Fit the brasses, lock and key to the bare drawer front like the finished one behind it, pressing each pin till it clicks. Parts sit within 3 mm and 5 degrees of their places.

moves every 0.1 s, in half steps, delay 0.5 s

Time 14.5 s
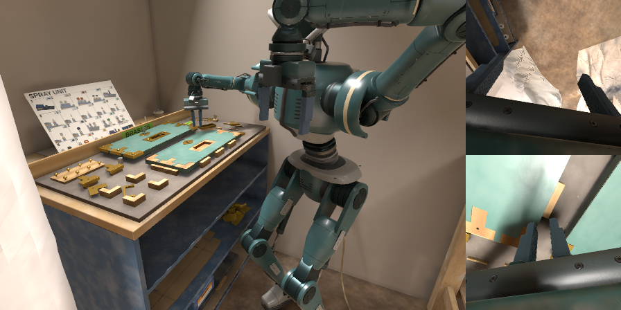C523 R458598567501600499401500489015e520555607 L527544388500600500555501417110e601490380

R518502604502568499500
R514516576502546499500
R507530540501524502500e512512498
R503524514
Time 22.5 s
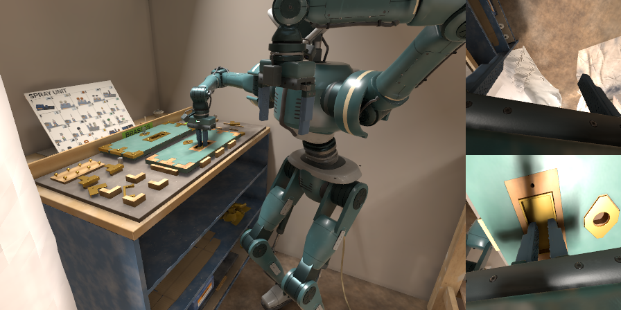C523 R468607520500600500410500545015e485545593 L526544388500600500555500417110e601490380

R500498500500500500503
R500500500
hold
hold
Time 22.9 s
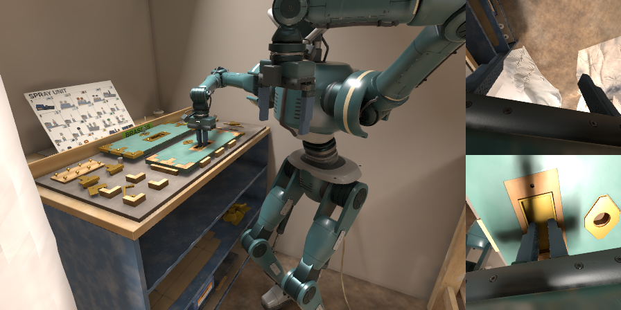C523 R468607520500600500410500545015e485545593 L526544388500600500555500417110e601490380

hold
hold
R502502499
hold
hold
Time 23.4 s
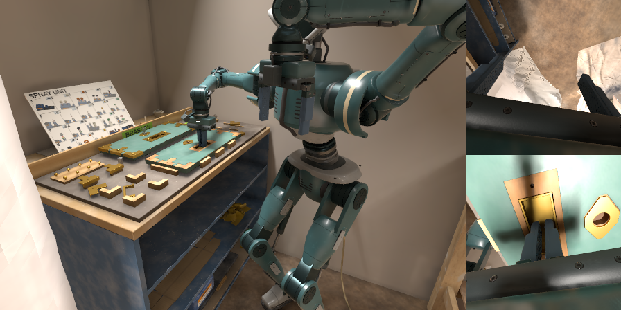C523 R468607520500600500410500545007e485545593 L526544388500600500555500417110e601490380

hold
R499478496
R494458489500502500500
R476454460500510500500
R456464427500518500525
R444480408500520500500
R445494403500522500500e425486408
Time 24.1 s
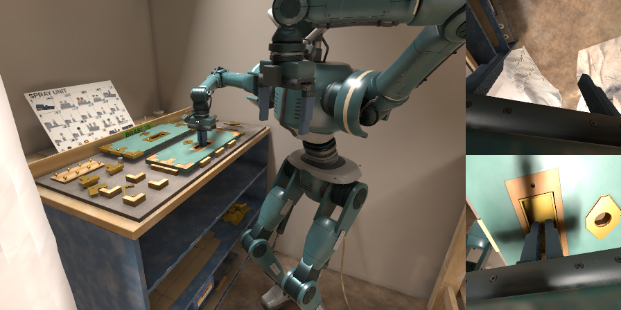C523 R468607520500600500411500545007e485545593 L526544388500600500555500417110e601490380

R445500405500524500500e435486407
R445500403501526502500e444484401
R445502403501528502500
R442500402499528503500
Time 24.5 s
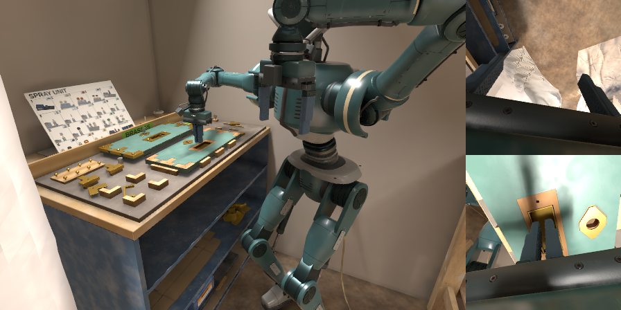C523 R461598509500600500415500552016e472543581 L526544388500600500555500417110e601490380

R443502404498526501500
R445502403498526501500
R445502403498528501500
R443502404501526502500
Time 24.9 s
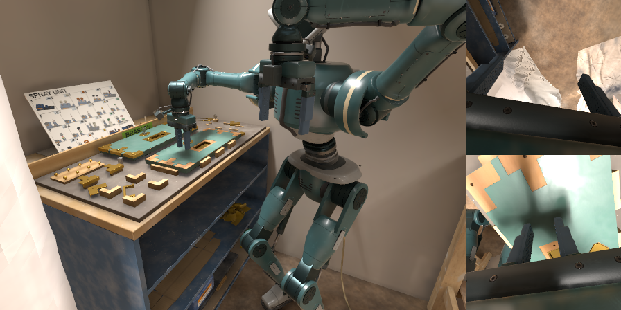C523 R451598492501600500424500565032e462541565 L526544388500600500555500417110e601491380

R443502404501524502500
R443500406499524503500
R446502413499522503500
R450504418499518503500
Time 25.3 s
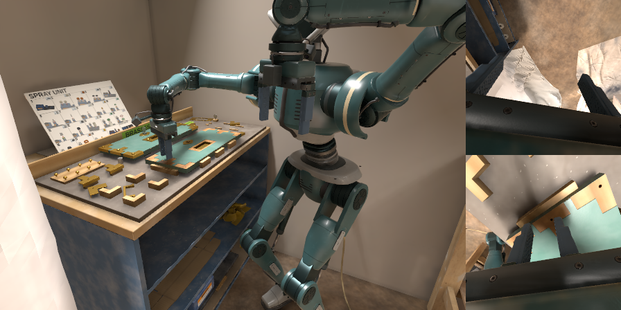C523 R439598471501600500438500579032e455540543 L526544388500600500555500417110e601491380

R461514436498512501500
R476528464500506500500
R489532487501504502500
R495520498
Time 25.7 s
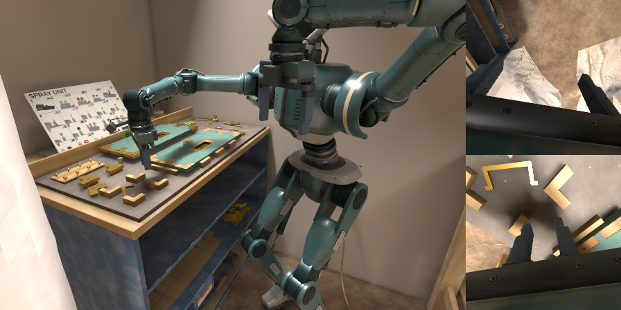C523 R426598448500600500456500590032e456541513 L526544388500600500555500417110e601491380

hold
hold
R496516501
R496532501
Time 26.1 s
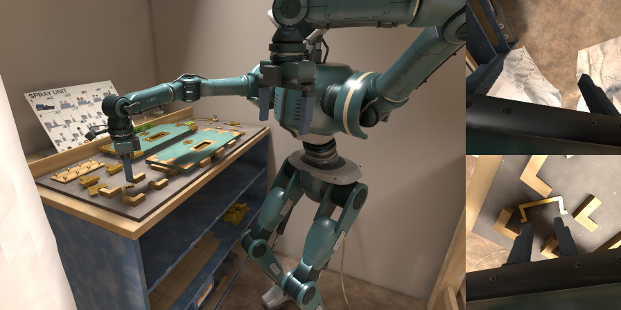C523 R420600437501600500463500593032e461544499 L527544388500600500555500417110e601491380

R498538501
R500532500
R500524500
R500516500
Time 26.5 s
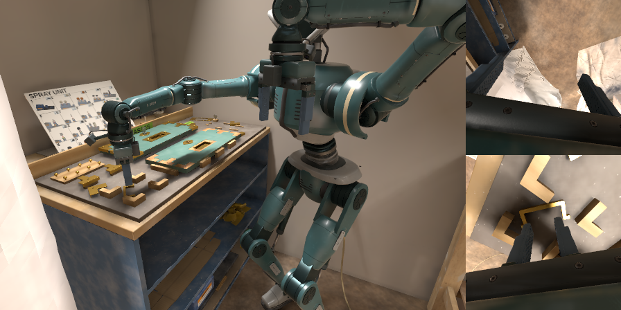C523 R419603436500600500464500593032e461545498 L527544388500600500555500417110e601491380

R500508500
R500504500500500500513
hold
hold
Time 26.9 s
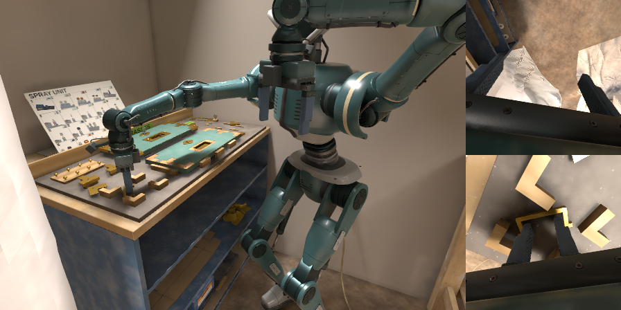C523 R418610436500600500464500593032e462548497 L526544388500600500555500417110e601491380

hold
hold
hold
R501474504500492500500
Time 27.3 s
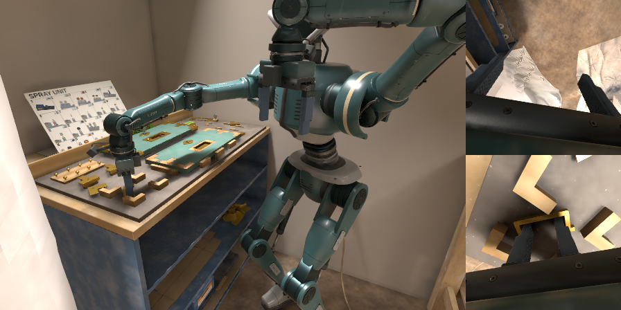C523 R418612436500600500464500593033e462550497 L526544388500600500555500417110e601491380

R507448512500484500500
R520438537498468501500
R535446559499454498500
R543460580499442498500
R552474592500432500500
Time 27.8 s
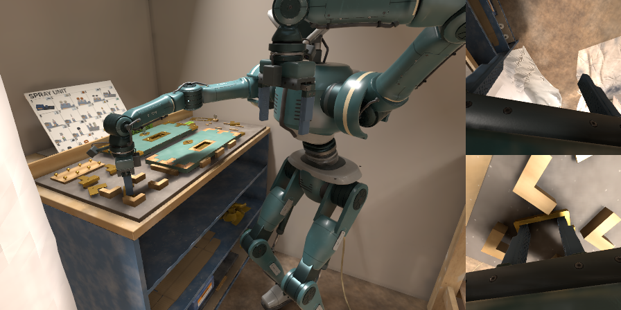C523 R419612436500600500463500593041e462550497 L526544388500600500555500417110e601491380

R556486599500426500500e489484619
R555494595501424497500
R554500593501424497500
R553502591501424497500
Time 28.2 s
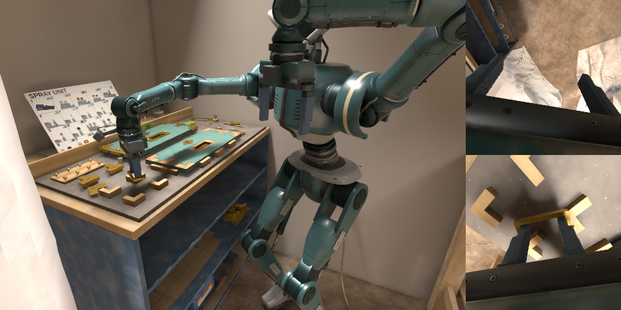C523 R424600445500600500440500580041e457543510 L526544388500600500555501417110e601491380

R551498590499424498500
R550498588500424500500
R551500590502424499500
R553500591502424499500
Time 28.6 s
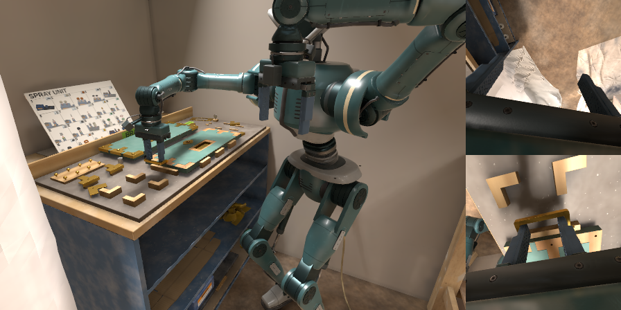C523 R436597468499600500405500532041e455540541 L527544388500600500555501417110e601490380

R554500593501426497500
R555500597501426497500
R557502600501426497500
R558502604499428498500
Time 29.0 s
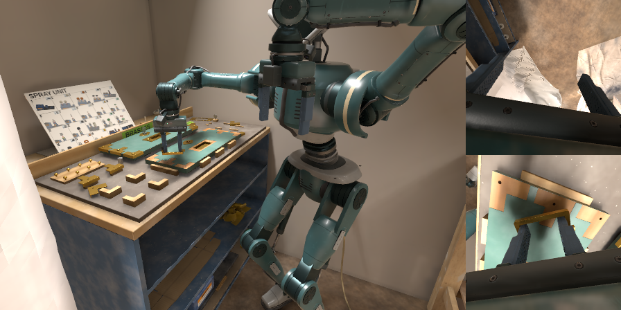C523 R446597484499600499401499483041e458541556 L526544388500600501555501417110e601490380

R549514586499442498500
R534532558502462499500
R518532530502480499500
hold
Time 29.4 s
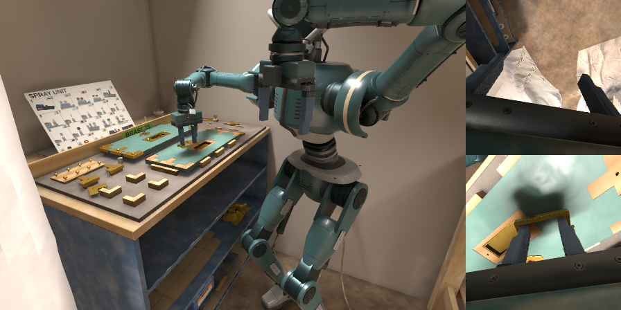C523 R458597504500600500424500435041e469543576 L526544388500600501555501417110e601490380

R501502504
hold
hold
R500504500500498500500
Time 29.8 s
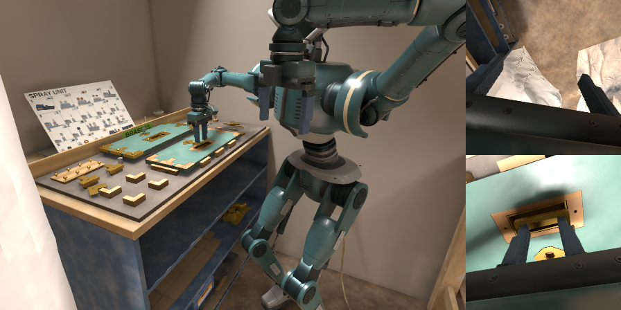C523 R467602520500600500454500411041e486545593 L526544388500600500555501417110e601490380

R500508500
R500510500500498500500
R500508500
R500506500
R500506500
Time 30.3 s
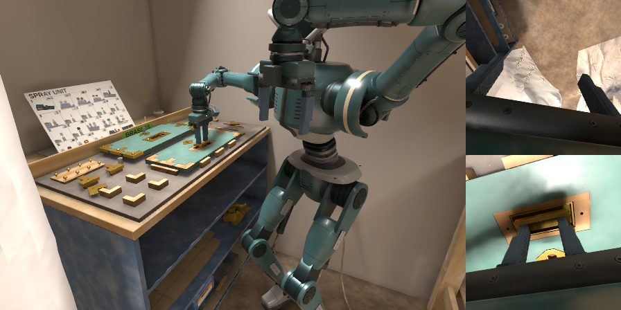C523 R467602521500600500454500411041e486545593 L526544388500600500555500417110e601490380

R500506500
R500504500
R500502500
hold
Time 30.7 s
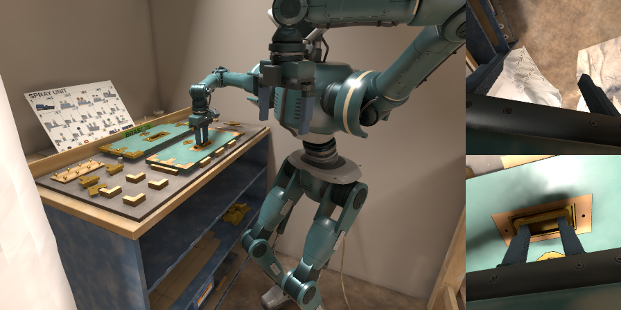C523 R467604521500600500456500410041e486545593 L526544388500600500555500417110e601490380

hold
R500502500
R500506500
R500508500
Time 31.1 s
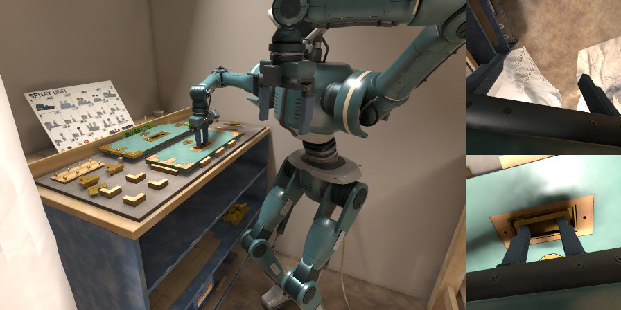C523 R467606521500600500456500410041e486545593 L526544388500600500555500417110e601490380

R500506500
R500504500
hold
hold
R500500500500500500490
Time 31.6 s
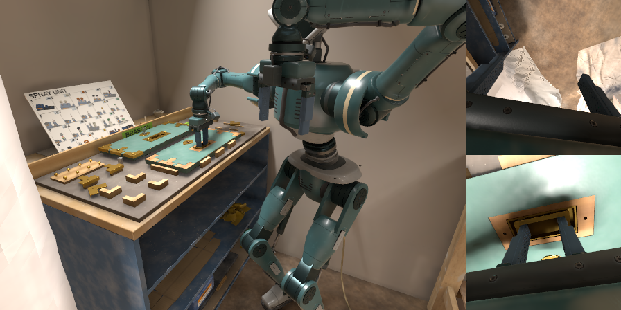C523 R467606521500600500456500410041e486545593 L526544388500600500555500417110e601490380

R500498500500500500490
R500498500500500500497
R500500500
hold
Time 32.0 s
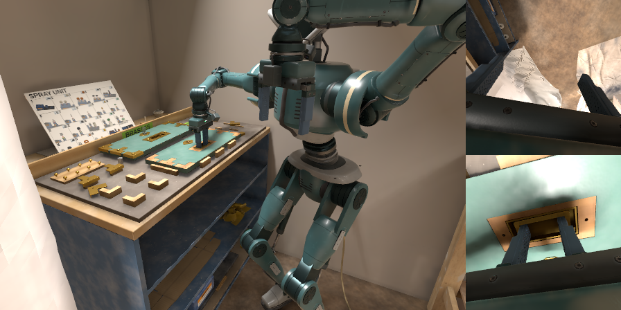C523 R467607521500600500456500410041e486545593 L526544388500600500555500417110e601490380

hold
hold
R500478504500502500500
R499456513500506500500
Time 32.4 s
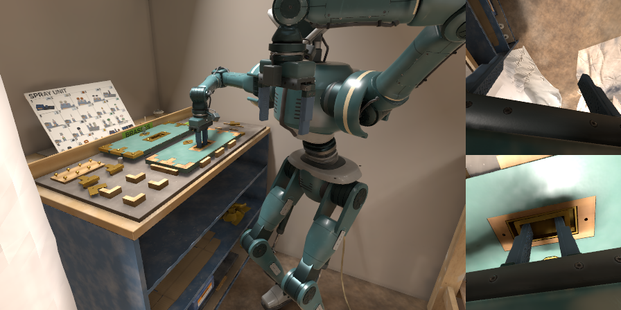C523 R467607521500600500456500410034e486545593 L526544388500600500555500417110e601490380

R489454545500516500500
R479464581500528500503e574510543 Le498500501
R473480604500536500500e590514545
R472494609500540500500e589516537
R473500610502544499500e581514529
R472500609502546499500
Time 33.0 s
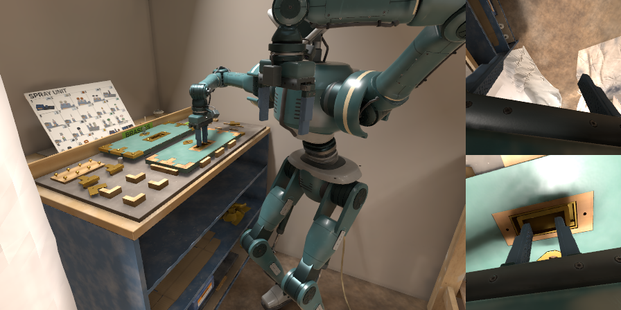C523 R467603522500600500454500411034e487545594 L526544388500600500555500417110e601490380

R471500609502548499500
R471500609503548501500
R473500610503550501500e541504508
R473500610501548502500e527508503
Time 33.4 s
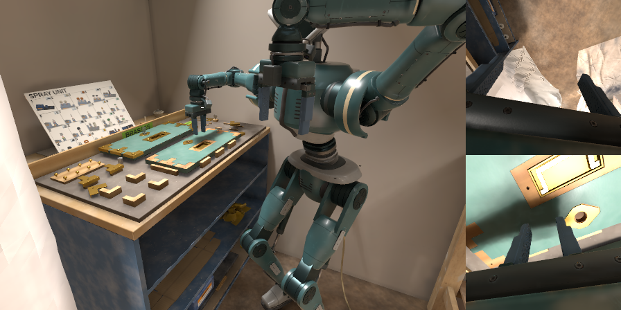C523 R462598542500600499434500425037e505547603 L526544388500600500555501417110e601490380

R472500609501548502500e518504502
R472500609503546501500e509498501
R473500610502544499500e500498500
R471500609500542500500e491496499
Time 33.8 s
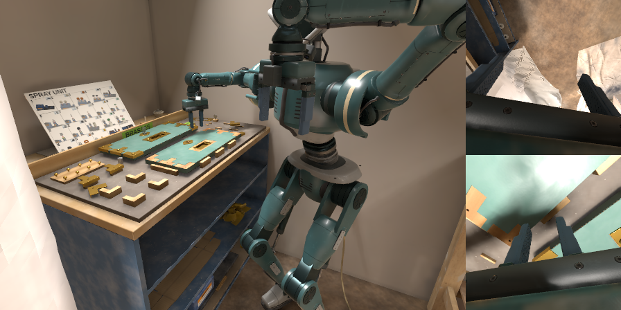C523 R456598565501600499412500453037e518548607 L526544388500600500555501417110e601490380

R471500609501540502500e478498498
R472500602503536501500e475498496
R481512574503522501500e475502496
R489522538502510499500e484502497
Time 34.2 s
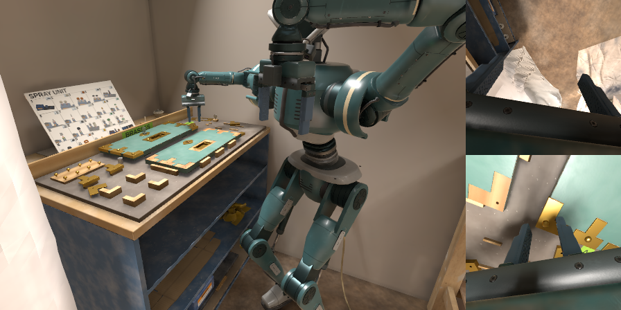C523 R451598589500600500401500487037e523549608 L526544388500600500555501417110e601491380

R494518513
hold
hold
hold
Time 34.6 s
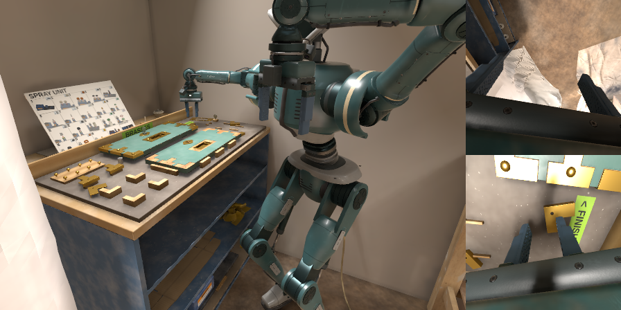C523 R445598612500600499401500516037e519548607 L526544388500600500555501417110e601490380

R500518500
R499536498501500502500
R499540498
R500532500
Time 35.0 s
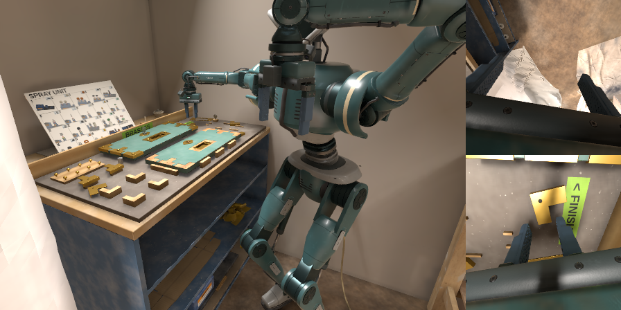C523 R444601617501600500402501521037e517549607 L526544388500600500555501417110e601491380

R500522500
R500516500
R500510500
R500504500
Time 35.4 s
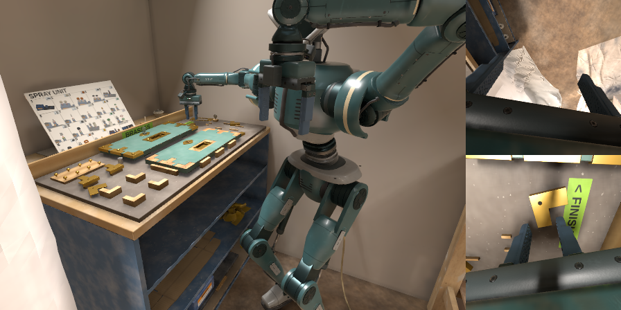C523 R444605617500600500402500521037e518549607 L526544388500600500555500417110e601491380

hold
R500500500500500500480
hold
hold
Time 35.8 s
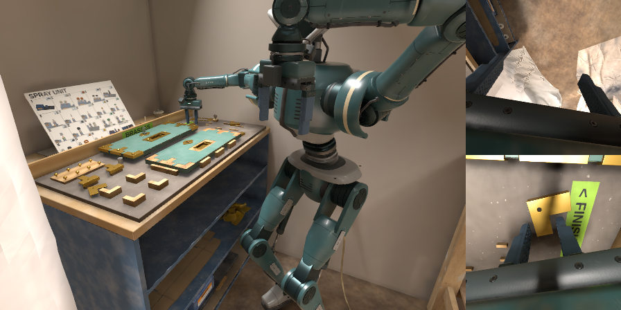C523 R444610617500600500402500521037e518549607 L526544388500600500555500417110e601491380

hold
hold
hold
R499478498
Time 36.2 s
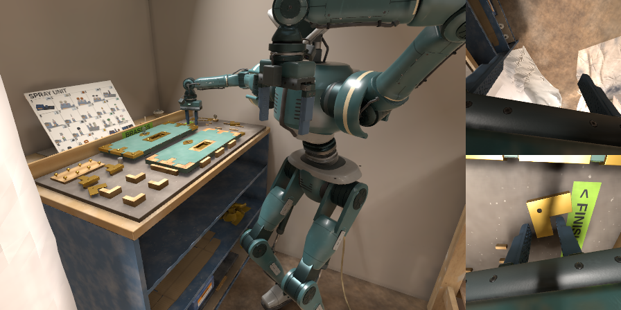C523 R444611617500600500402500521035e518549607 L526544388500600500555500417110e601491380

R502456493500500500490e503498501
R504438464500502500500e507498502
R507434433500504500500e507498502
R510450407500506500500e507496502
R513472393499506498500e500500500
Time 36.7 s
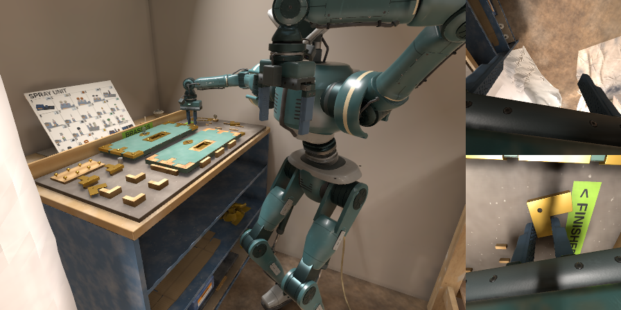C523 R444611617500600500402500521024e518549607 L526544388500600500555500417110e601491380

R512490384497506499500e493504498
R511498382498506501500e489500498
R513502382498506501500e474498495
R511500382497506499500e468496495
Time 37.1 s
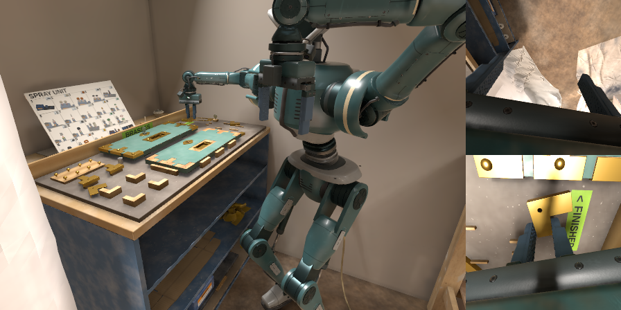C523 R444599610499600500402499522024e519549607 L526544388500600500555500417110e601490380

R511500382497508499500e458500490
R512500384500508500500
R512500384500508500500
R512502384499508498500
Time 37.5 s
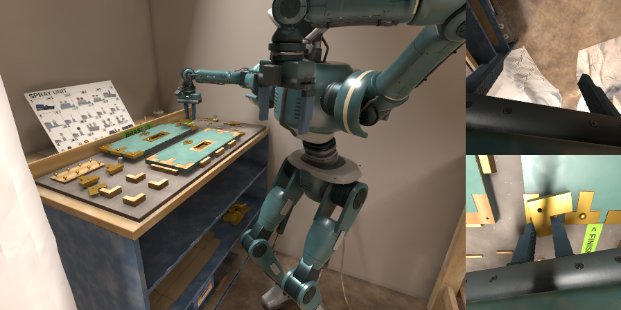C523 R447595586499600500404499527024e518549607 L526544388500600500555500417110e601490380

R512500384498508501500
R512500384498506501500
R512500384498506501500
R512500384500508500500
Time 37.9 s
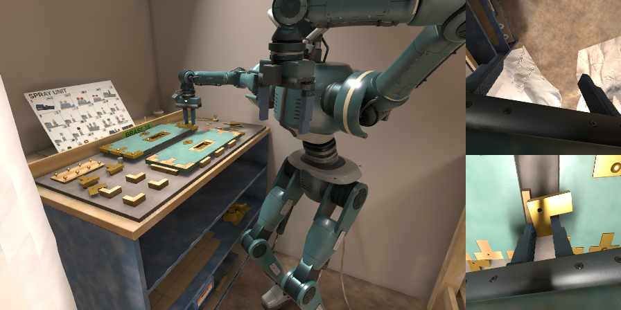C523 R449595561500600500405499532024e509548605 L526544388500600500555500417110e601490380

R512500384500508500500
R512500384498508501500e417486422 Le500500500
R512500384498506501500
R510498385498506501500
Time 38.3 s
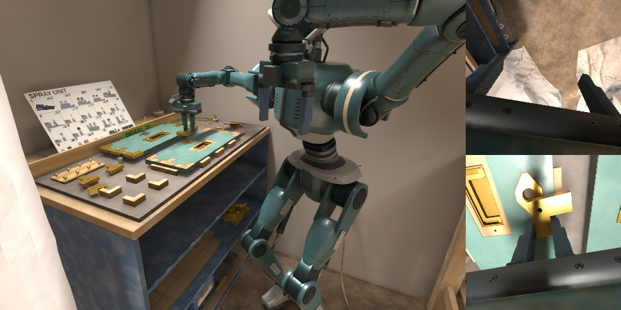C523 R452596533500600500407500537024e489545595 L527544388500600500555500417110e601490380

R512500384497506499500
R512502389498506501500
R509514415500504500500
R505524445
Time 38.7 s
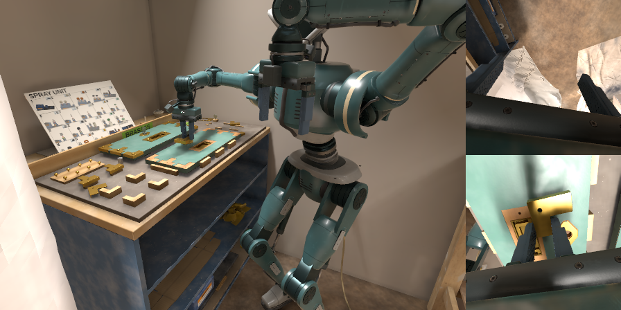C523 R454596512500600500409500541024e475543583 L526544388500600500555500417110e601490380

R502520476
R502508493
hold
hold
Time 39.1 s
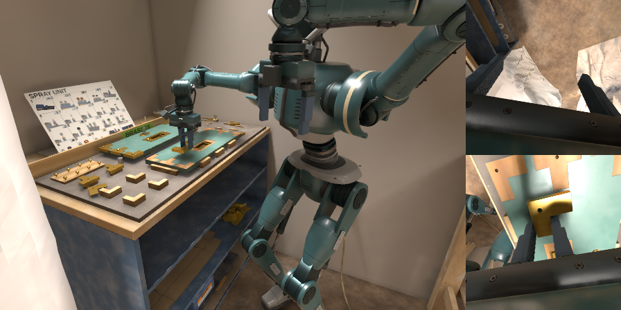C523 R457596487500600500411500545024e461541562 L526544388500600500555500417110e601490380

hold
hold
R507504485e496492482
R516508468
